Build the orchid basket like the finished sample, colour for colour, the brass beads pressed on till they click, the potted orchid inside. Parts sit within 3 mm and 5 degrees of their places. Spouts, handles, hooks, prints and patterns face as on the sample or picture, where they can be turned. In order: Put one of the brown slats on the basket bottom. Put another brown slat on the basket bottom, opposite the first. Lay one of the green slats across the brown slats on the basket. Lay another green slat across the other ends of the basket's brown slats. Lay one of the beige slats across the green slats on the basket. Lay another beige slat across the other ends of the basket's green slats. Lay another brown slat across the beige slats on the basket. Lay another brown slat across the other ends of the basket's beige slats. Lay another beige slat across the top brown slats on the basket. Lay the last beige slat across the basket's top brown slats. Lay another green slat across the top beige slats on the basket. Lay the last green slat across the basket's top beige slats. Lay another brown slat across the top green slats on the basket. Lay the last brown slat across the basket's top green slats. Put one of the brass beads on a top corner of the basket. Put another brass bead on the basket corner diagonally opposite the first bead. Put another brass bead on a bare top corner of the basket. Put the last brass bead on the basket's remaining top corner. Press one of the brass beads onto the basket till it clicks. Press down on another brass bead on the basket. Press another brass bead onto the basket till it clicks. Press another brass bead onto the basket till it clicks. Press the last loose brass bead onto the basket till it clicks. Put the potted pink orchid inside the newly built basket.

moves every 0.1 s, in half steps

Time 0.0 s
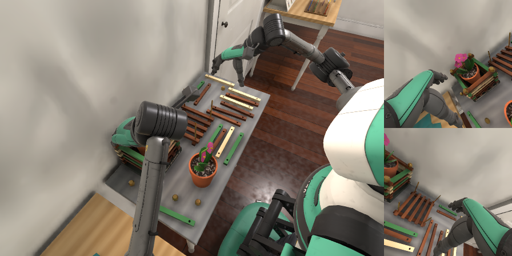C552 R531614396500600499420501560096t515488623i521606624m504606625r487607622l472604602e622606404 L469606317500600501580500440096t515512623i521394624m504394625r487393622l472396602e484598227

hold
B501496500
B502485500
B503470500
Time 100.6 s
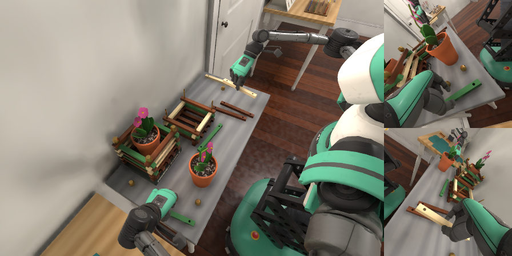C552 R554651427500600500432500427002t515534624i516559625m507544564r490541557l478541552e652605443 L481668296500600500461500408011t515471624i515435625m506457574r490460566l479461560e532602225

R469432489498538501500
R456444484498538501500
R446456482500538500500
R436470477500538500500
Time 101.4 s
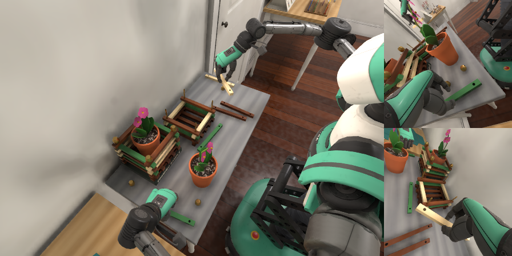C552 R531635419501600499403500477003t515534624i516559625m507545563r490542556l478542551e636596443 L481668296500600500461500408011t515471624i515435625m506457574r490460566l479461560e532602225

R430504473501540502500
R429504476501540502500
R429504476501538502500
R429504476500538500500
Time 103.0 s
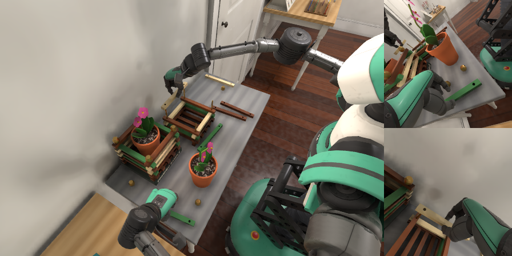C552 R482638401500600500415500552003t515534624i516559625m507545563r490542556l478542551e586592411 L481668296500600500461500408011t515471624i515435625m506457574r490460566l479461560e532602225

R500498500
hold
hold
R501506502502502499500
R501512502501502497500
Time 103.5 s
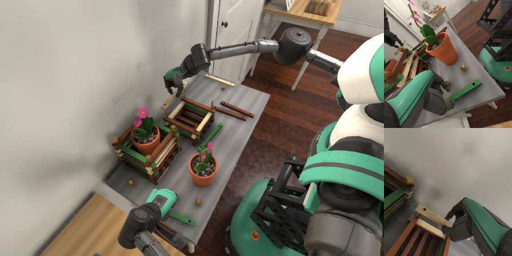C552 R481638401500600500415500553003t515534624i516559625m507545563r490542556l478542551e586592411 L481668296500600500461500408011t515471624i515435625m506457574r490460566l479461560e532602225

R500518500
R500518500
R502522499e498502501
R502528499
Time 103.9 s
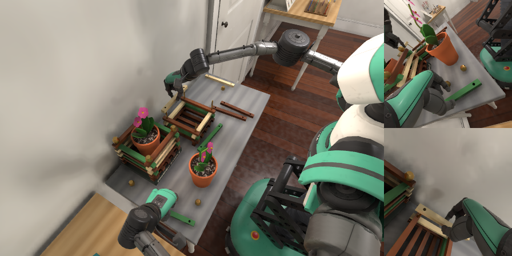C552 R481642401501600500415501553003t515534624i516559625m507545563r490542556l478542551e585593411 L481668296500600500461500408011t515471624i515435625m506457574r490460566l479461560e532602225

R500544500
R500556500
R501552502
R503536501t503518494r499501500
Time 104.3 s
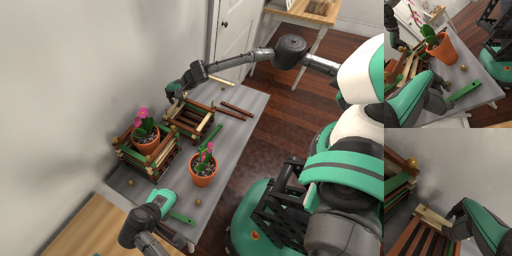C552 R481652401501600500415501553003t515534624i516559625m507545563r490542556l478542551e585598411 L481668296500600500461500408011t515471624i515435625m506457574r490460566l479461560e532602225

R500518500
hold
hold
hold
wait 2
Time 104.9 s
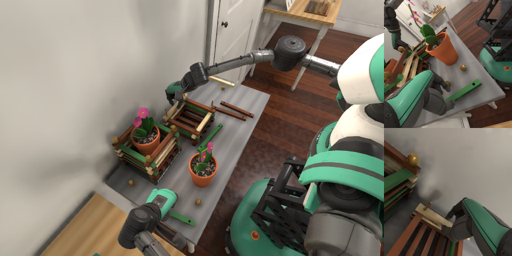C552 R481655401501600500415500553004t515533624i516560625m507545563r489543556l478542551e585599411 L481668296500600500461500408011t515471624i515435625m506457574r490460566l479461560e532602225

Rt501509497i501491497
Rt500499500i500499500
Ri500501500
Rt500499500i500502500
R502500499t500499500i500502500
Rt500498500i500503500
Rt500497500
Rm500500502r500499502l500499501
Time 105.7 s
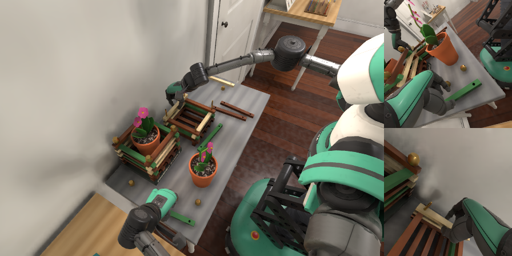C552 R482655401501600500415501553008t515531624i516563625m507545563r489543556l478542551e585599411 L481668296500600500461500408011t515471624i515435625m506457574r490460566l479461560e532602225

Ri499501500m500499506r500498503l501498503
Ri499501500m500498507r501497505l501498506
Rm499500505r500499506l500499504
Rm499501504l500500502
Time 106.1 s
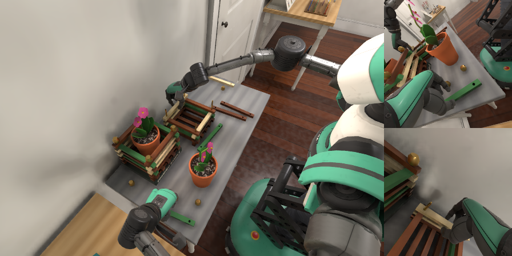C552 R482655401501600500415501553010t515529624i515565625m507543569r490540561l478540556e585599411 L481668296500600500461500408011t515471624i515435625m506457574r490460566l479461560e532602225

R500494500m500501504r500500504l500500502
R500482500m500500502
R503466501500502500500m500500502r500500502
R504452505500504500500m500500502r500500501l501500502
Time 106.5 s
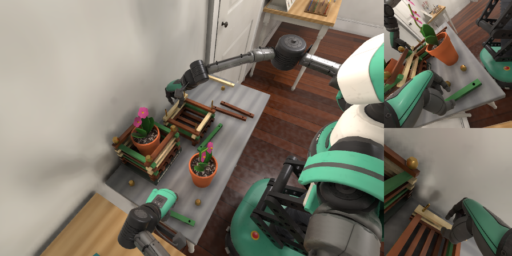C552 R482651401501600500416501554010t515529624i515565626m506544573r490540565l478540558e585597411 L481668296500600500461500408011t515471624i515435625m506457574r490460566l479461560e532602225

R513442514500510500500e509466505
R525434528500520500500e516460513
R538444543500528500500l500499501e522466521
R544464553500534500500e526478526
